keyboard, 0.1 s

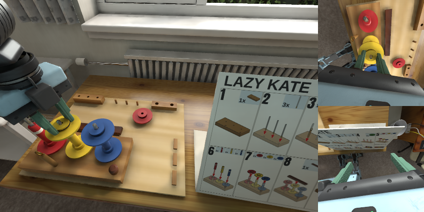R 409 66 99, 0 100 0, 100 0 5, 110. L -226 250 186, 0 100 0, 45 0 90, 31. Base. Head -3 46. Camera 409, 0 72 69, 100 0 0

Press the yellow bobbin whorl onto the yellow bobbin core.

L> f3 x10
